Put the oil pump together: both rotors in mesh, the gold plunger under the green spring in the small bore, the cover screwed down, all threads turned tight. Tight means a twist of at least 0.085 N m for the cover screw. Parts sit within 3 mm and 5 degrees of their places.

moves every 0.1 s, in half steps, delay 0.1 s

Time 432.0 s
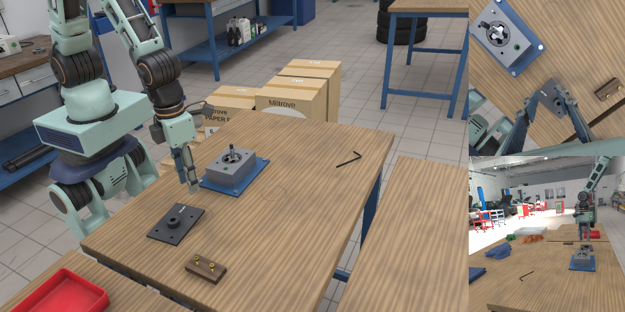C532 R456625424503600502554500416044e414487463

R452530441497482503500
R472538467497486503500
R489536487497490503500
R499526498498494501500
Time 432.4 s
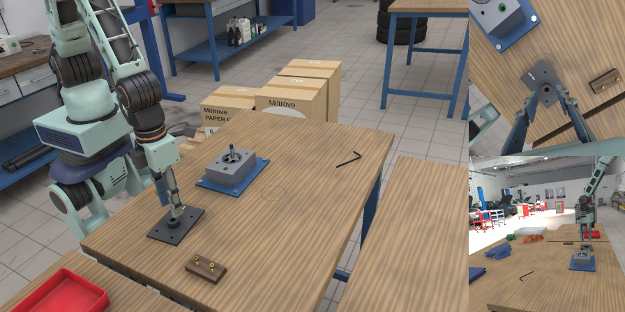C532 R447632414500600501564501423044e413491453

R500514500
R500506500
hold
hold
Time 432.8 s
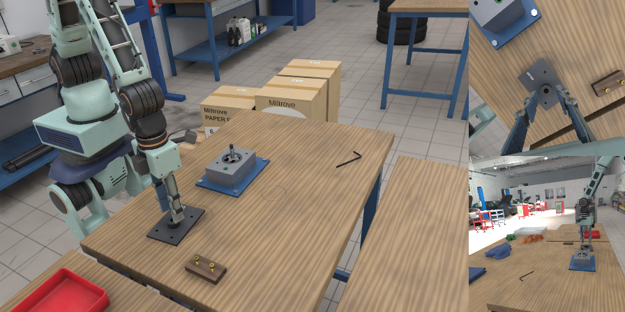C532 R447635413500600500566500425044e415493451

hold
R498518501500500500504
R496534501
R498534499
R500520500
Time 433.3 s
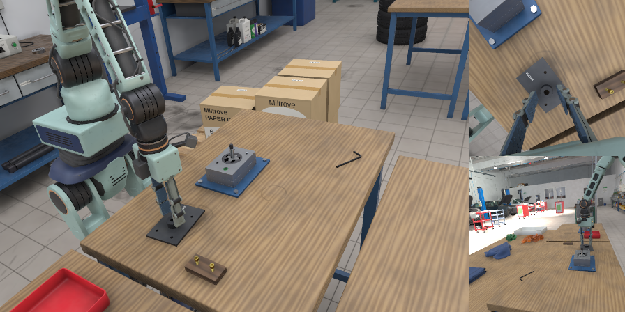C532 R446639413500600500566500425048e416495449

R500510500
R500504500
R500502500
hold
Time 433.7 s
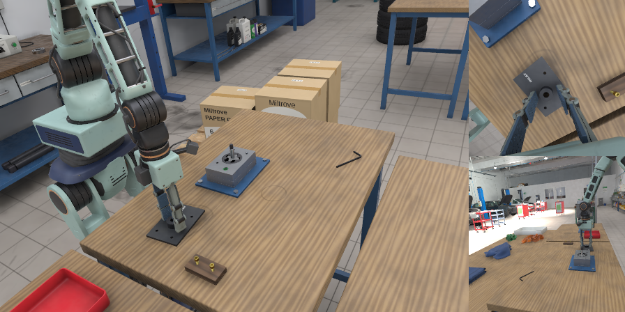C532 R446642413500600500566500425048e418496447

hold
R500500500500500500470
hold
hold
hold
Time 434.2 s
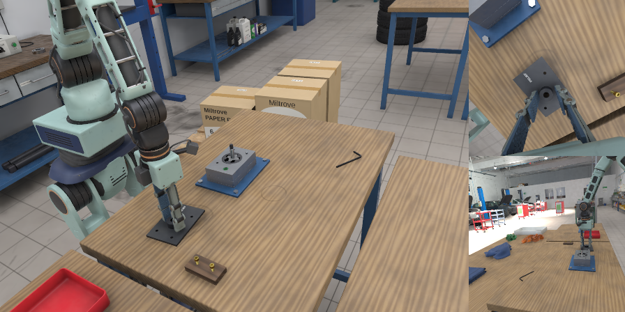C532 R446642413500600500566500425035e418496447

hold
hold
R500492500500506500500
R500474500500518500500
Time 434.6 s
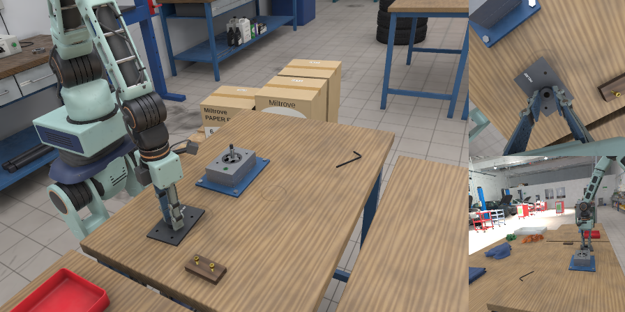C532 R446642413500600500566500425029e418496447

R500454500500534500500
R500436500500552500500
R502430501500564500500
R502428501499570502500
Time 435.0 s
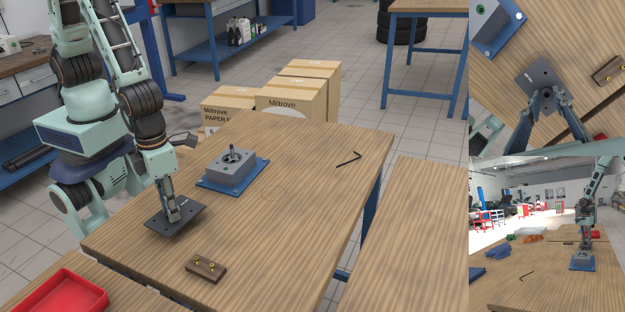C532 R446633413500600500545500411029e415492453

R505432505499570502500
R509434513500570500500
R518440524500570500500
R527452537500568500500
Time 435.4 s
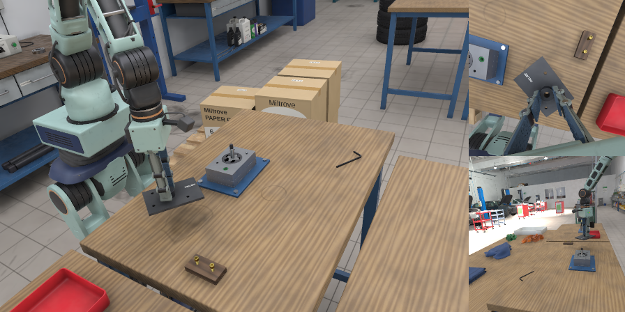C532 R447618415500600500492500400030e412485465

R533466545499570502500
R535478552499570502500
R538488555500570500500
R538494555501570498500
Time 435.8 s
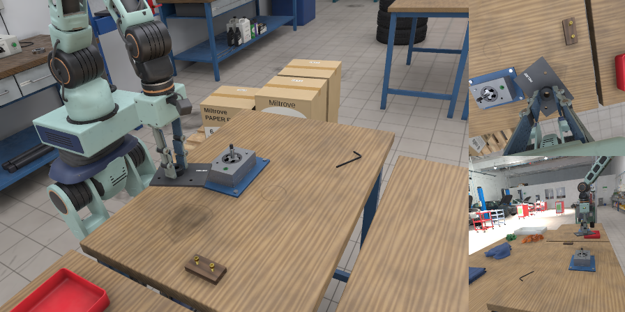C532 R454611424499600499443499418030e410483474

R540498557501572498500e515500529
R540498557500572500500
R540498557500570500500
R538498555500570500500
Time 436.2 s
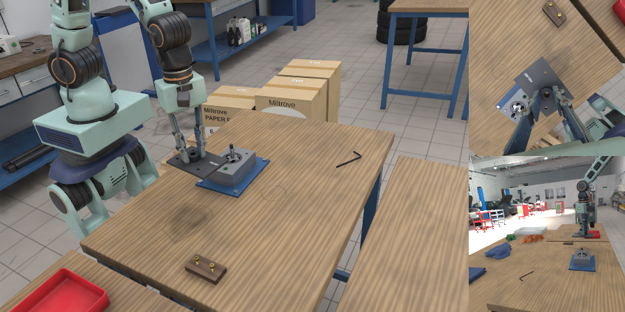C532 R463610437500600500409500459030e413482480

R538498555500570500500
R540498555500570500500
R540498557501570498500
R540500557501572498500
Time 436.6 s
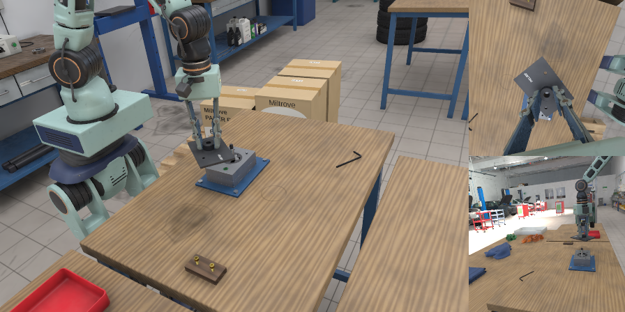C532 R473610451499600500402500518030e417483487

R538502555500570500500
R537508552500568500500
R530514542500560500500
R519518528500546500500
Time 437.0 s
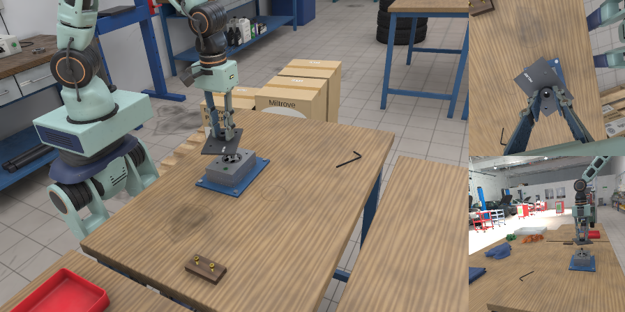C532 R480611461500600500420500560030e421485492

R511516513500530500500
R503512505501518498500
R500506500499510498500
R498502499500506500500
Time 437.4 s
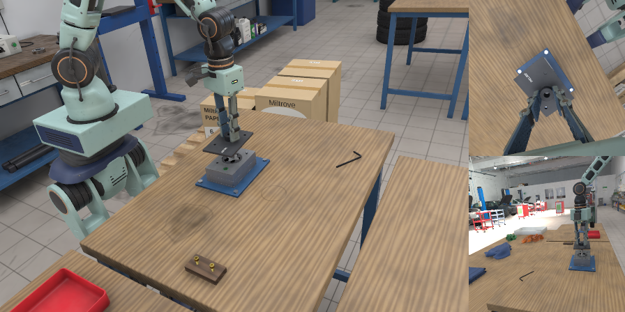C532 R483616465501600500439500579030e425487494

hold
hold
hold
R500498500
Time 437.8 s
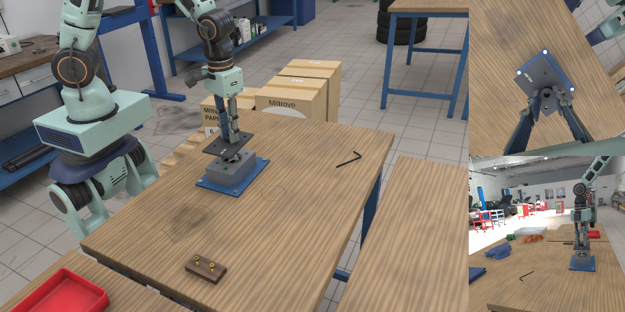C532 R483616465500600501440500580030e425487494

R499502502498502501500
R499504502
R499504502
R500504500
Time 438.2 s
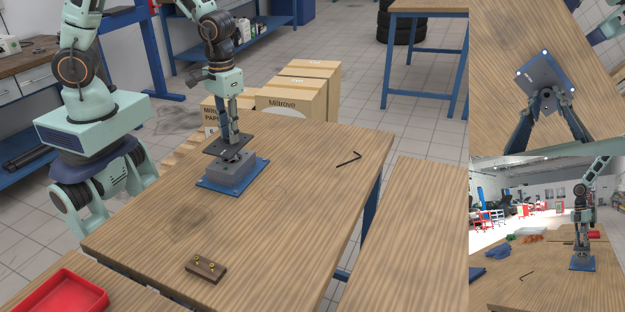C532 R483617465500600499441500581030e426487495

R500504500
R500506500
R500508500
R500508500
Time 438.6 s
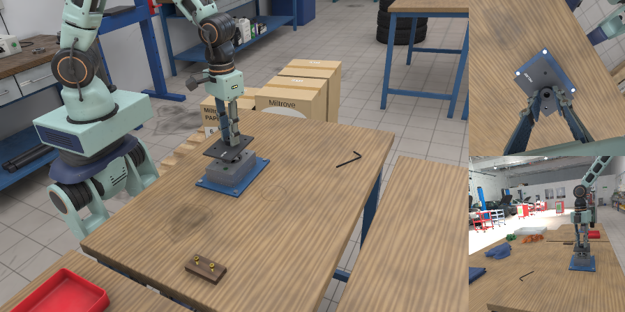C532 R483619465500600500441500581030e427488495

R500508500
R498508499
R498506499
R500506500
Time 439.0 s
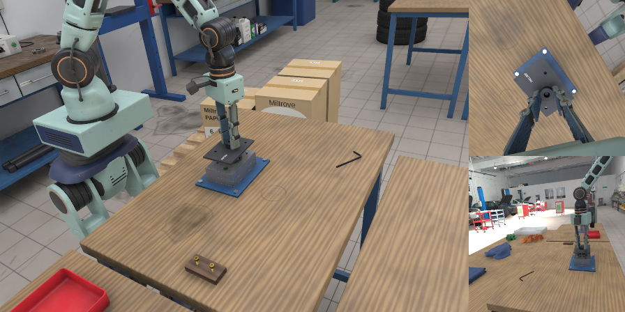C532 R483621465500600500441500581030e429489495

R500506500
R500508500
R500508500
R500508500
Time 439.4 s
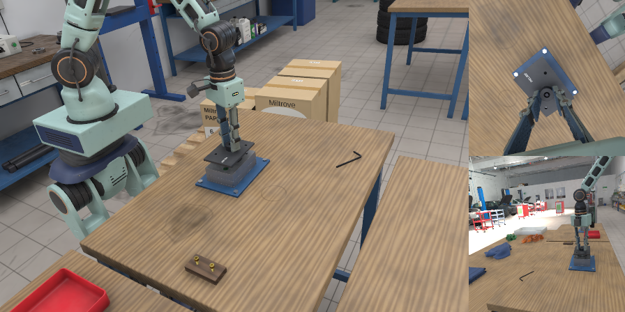C532 R483623465500600500441500581030e430490495

R500506500
R499506502
R499508502
R500508500
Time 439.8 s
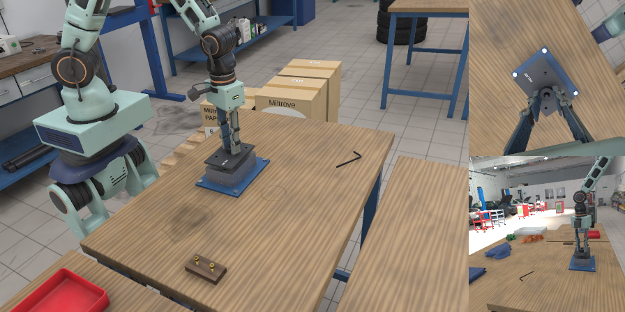C532 R483626466500600500441500581030e431490495

R500508500
R500506500
R500506500
R498506499
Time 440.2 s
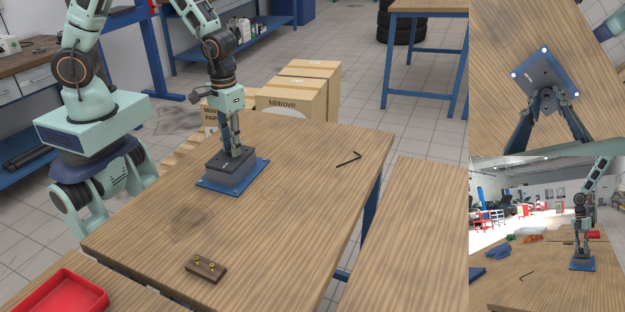C532 R483628466500600500441500581030e433492494

R500504500
hold
R500498500
hold
R500500500502500499519
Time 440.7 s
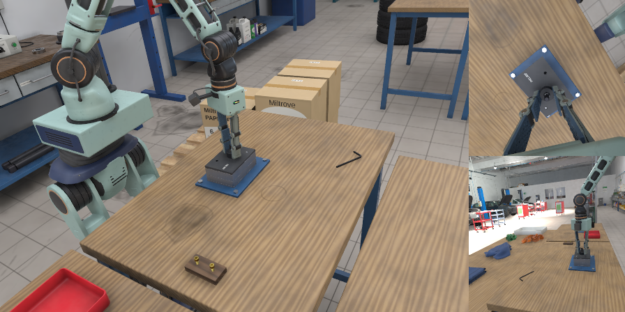C532 R483629466500600499441500581030e434492494

hold
hold
hold
R500496500
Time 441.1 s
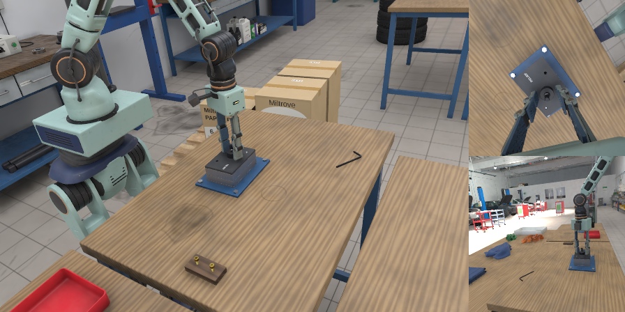C532 R483629466500600500441500581049e434492494

R498476499
R499454498500498500500
R497444482500488500500
R496446463499478502500
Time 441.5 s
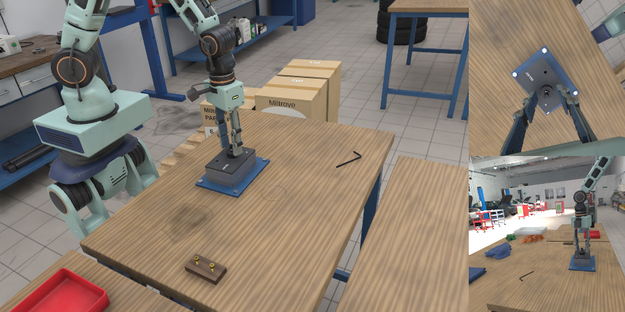C532 R483624465501600500440500580049e430489494

R494466440499470502500
R492486425500466500500
R491496416500464500500
R490500418500464500500
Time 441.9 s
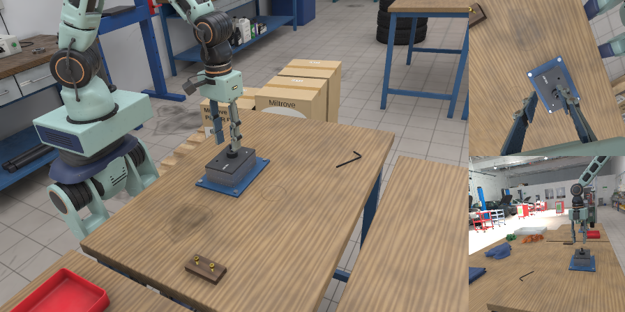C532 R482616453500600500425500566049e426487489

R491500416500462500500
R491502416500462500500
R491500416500464500500
R491500416501464498500
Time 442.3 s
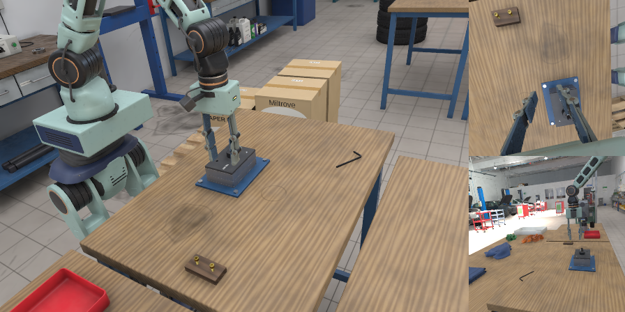C532 R480616435500600500409500542049e429490479

R491500416501464498500
R491500416500462500500
R493500417498462499500
R491502416498464499500
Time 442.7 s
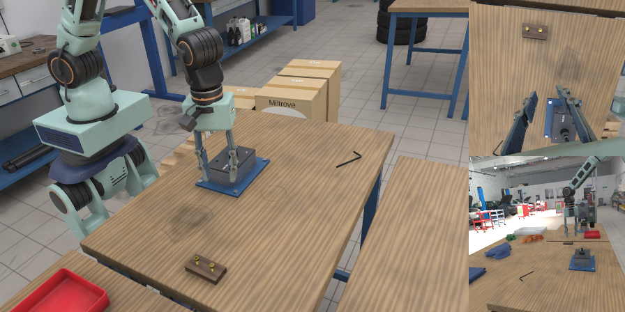C532 R477615416500600501401500515049e430493468

R491500416498464499500
R490500418501464498500
R491502416501464498500
R491506416498464499500
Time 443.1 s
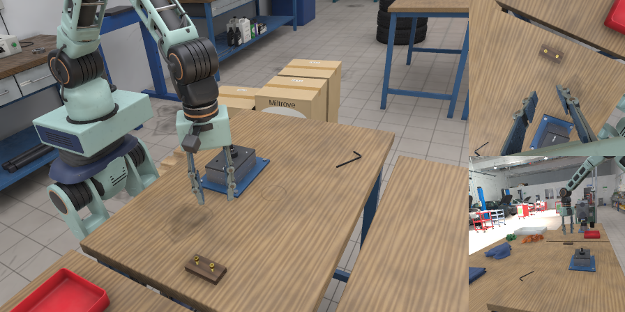C532 R476615398500600501401500488049e431498457

R492516421498464499500
R492528425499464498500
R492546440500464500500
R496560462500466500500
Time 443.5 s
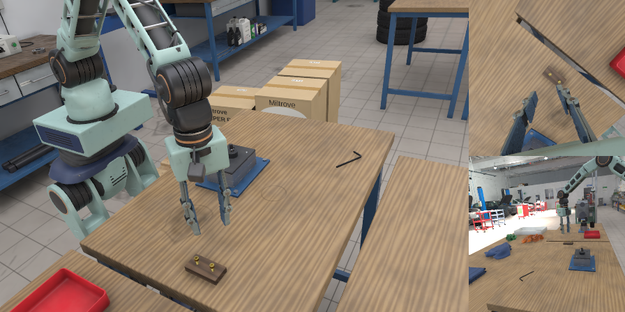C532 R473619380500600500408500461049e431507444

R499558483498472499500
R499546496499480498500
R500528500499488498500
R500516500498494499500
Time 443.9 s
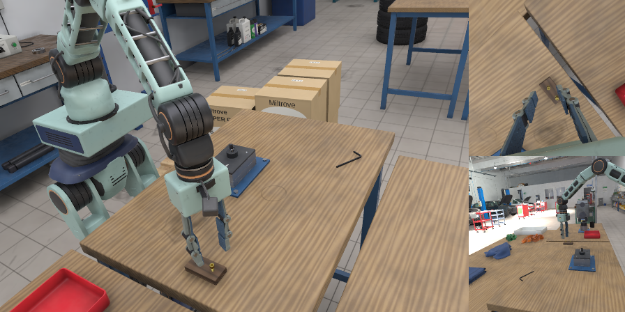C532 R473631375500600501418500442049e432514437

R500508500
R499504502500498500500
R500502500
hold
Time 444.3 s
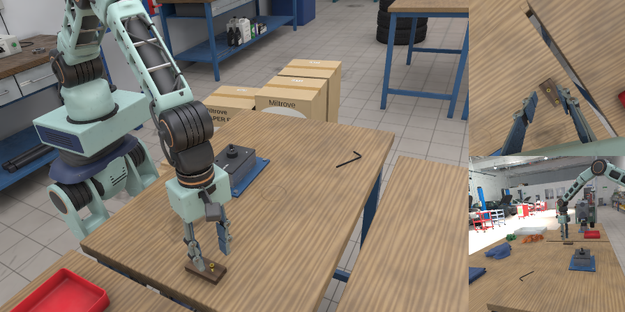C532 R473633375500600500420500439049e433515436

hold
hold
R496514499500512500474
R493526496500524500500
R495526496500522500500
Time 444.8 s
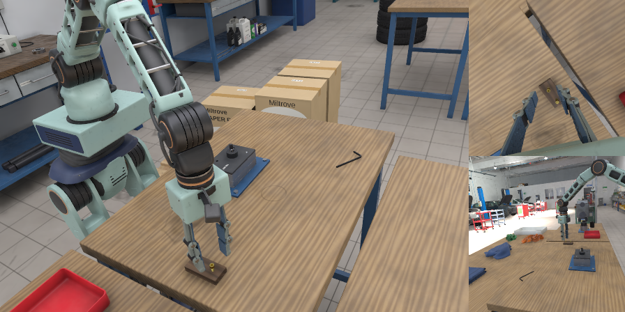C532 R473634375500600500418500442049e433516436

R498516499500514500500
R498508501500508500500
R498504499
hold
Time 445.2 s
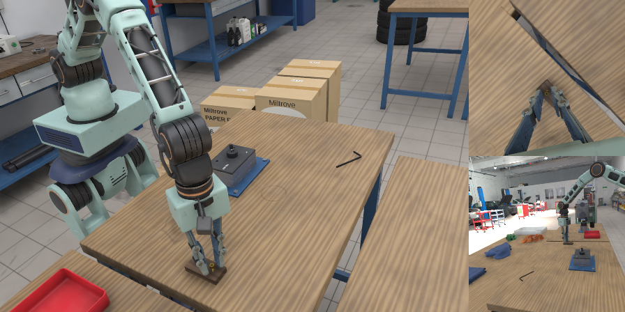C532 R472638375500600500412500453023e434518435

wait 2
R502500501500500500478
hold
R500500500
hold
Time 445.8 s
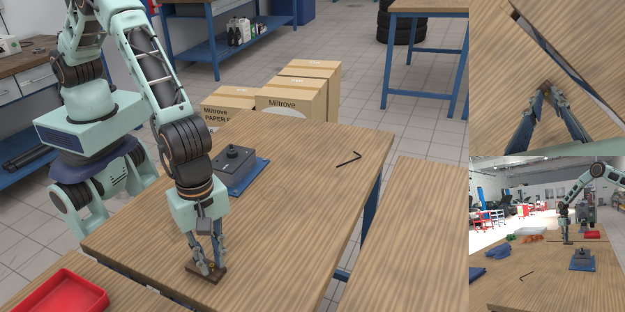C532 R472639375500600500412500453023e434518435

hold
hold
hold
hold
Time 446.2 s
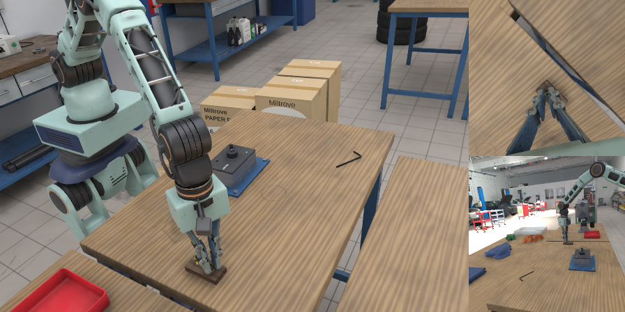C532 R472639374500600500412500453009e434518435

hold
hold
R500490500500496500500
R500470500500488500500
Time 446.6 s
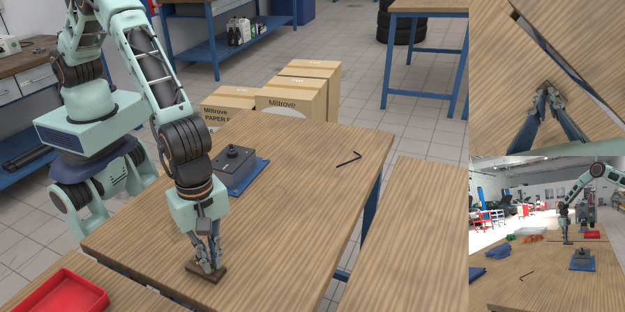C532 R472638374500600500412500452009e434518435

R500448500500472500500
R499432502500450500500
R500430515500436500500
R500438535500432500500
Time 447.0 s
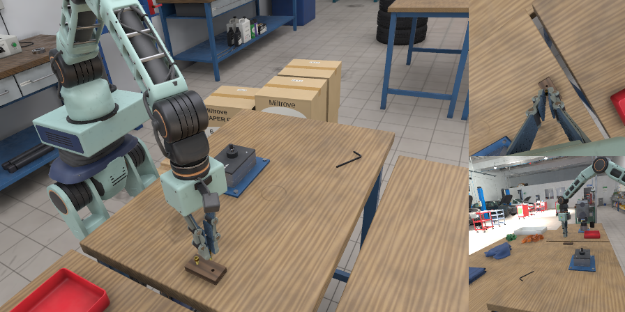C532 R472626375500600500429500430009e431512437

R501454556500430500500
R501472569502430501500
R501488575502430501500
R501496577500430500500
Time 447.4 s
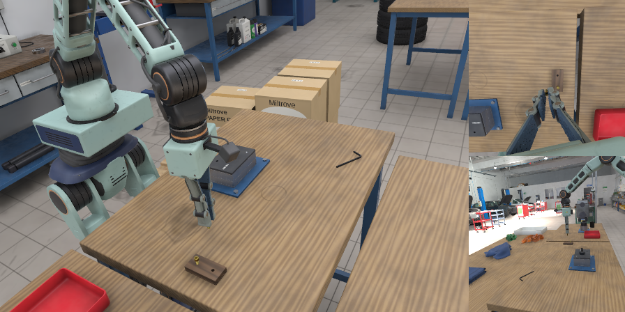C532 R472618390500600500481500402009e423500445

R500498579500430500500
R500498579502430501500
R501500577502430501500
R501500577502430501500
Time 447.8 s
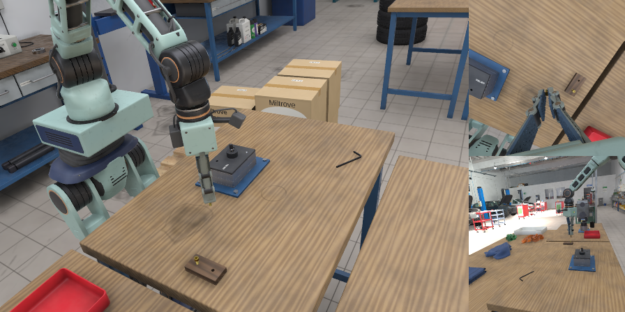C532 R472617405500600499528499404009e419495450

R500500579502430501500
R502500580502430501500
R501500577500430500500
R501500577500430500500
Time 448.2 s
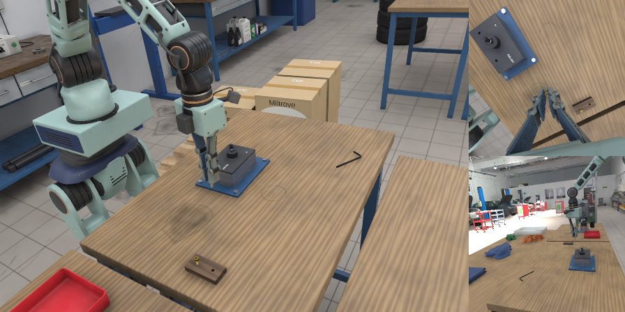C532 R472618425500600499578500437009e415490457

R501500577502432499500
R502500580502430501500
R500500579502430501500
R501500577502430501500
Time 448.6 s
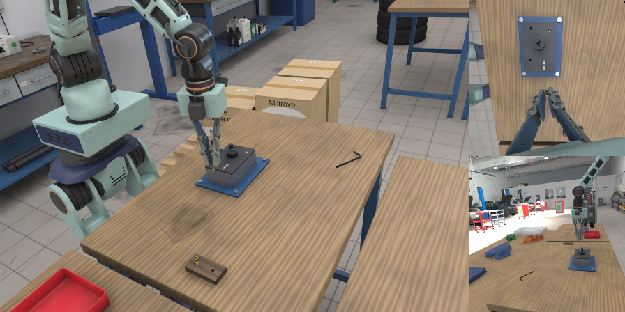C532 R472618440500600499598500480009e413487461

R499504575502432501500
R502508573502434501500
R501514561502442499500
R501522542502454499500
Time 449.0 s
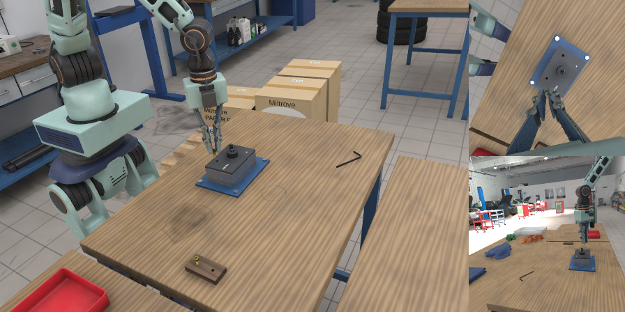C532 R473619456500600500595500530009e412486464

R500522523500468500500
R502516509500482500500
R499510502500490500500
R498506499
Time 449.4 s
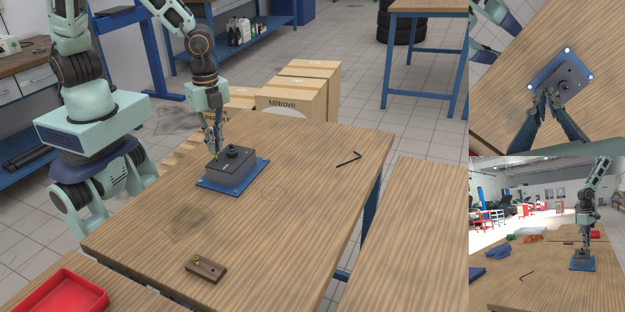C532 R473623461500600500587500550009e415487463

R500502500500498500500
hold
R500500500
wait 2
R500502500
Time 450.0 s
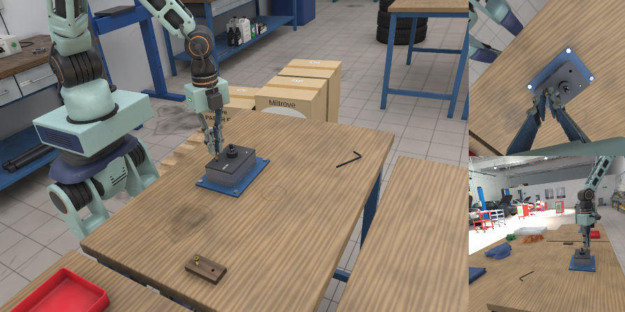C532 R473623461500600500586500551009e415487462

R502504501
R502504501
R502504501
R500506500
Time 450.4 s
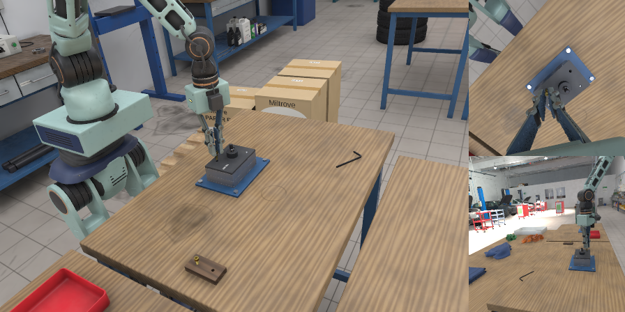C532 R473624461500600500586500551009e415488462

R500508500
R500508500
R500508500
R500510500
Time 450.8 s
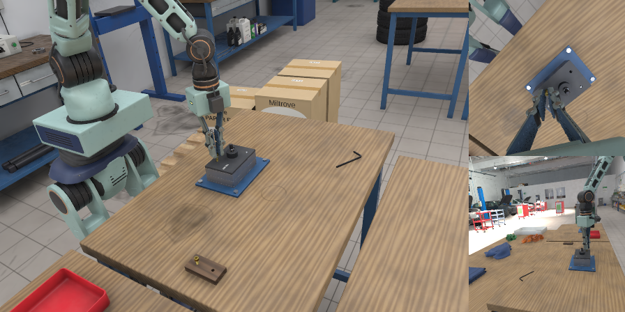C532 R473626461500600500586500551009e417489461

R500510500
R500508500
R500508500
R500508500
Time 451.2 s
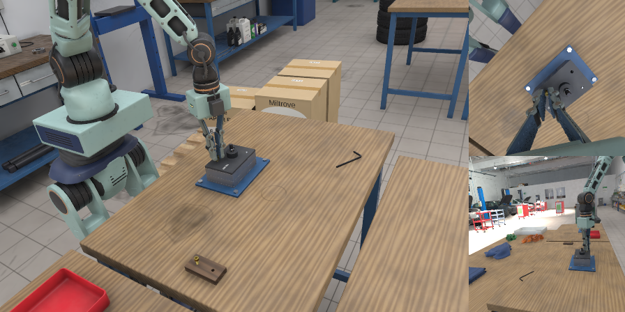C532 R473628461500600500586500551009e418489461

R500506500
hold
R500502500
R500504500
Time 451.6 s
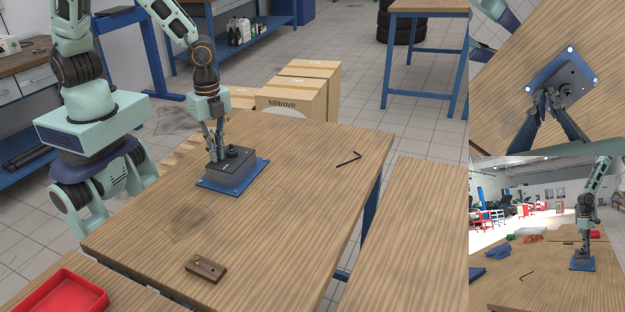C532 R473629461500600500586500551009e419490460

R500504500
R502500501
hold
hold
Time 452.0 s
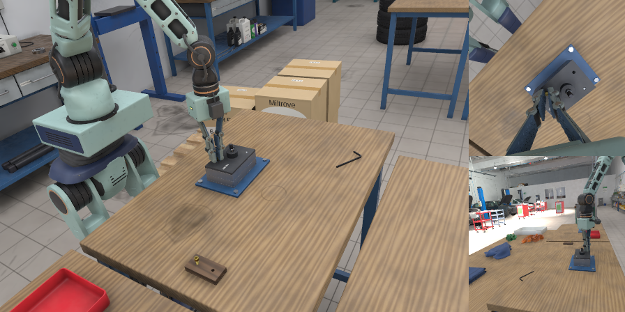C532 R472629461500600500586500551009e419490460

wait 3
R504500501500536500500
R504500501500572500500
R504500501500590500500
R504500501498602499500
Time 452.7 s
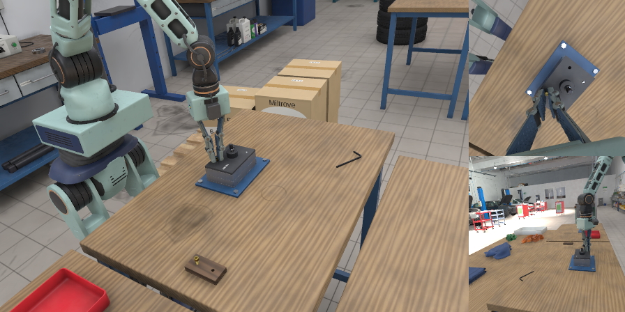C532 R472629461499600500598501519009e420489463

R504500501498606499500
R504500501498608499500
R502500501500608500500
R502500501500606500500
